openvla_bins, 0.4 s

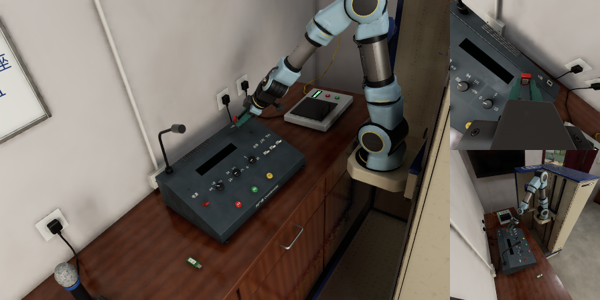R 55 -112 1323, -45 41 79, 17 -84 52, 18. Camera 954, -15 -79 -60

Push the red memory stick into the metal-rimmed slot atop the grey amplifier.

125 89 190 104 167 201 0
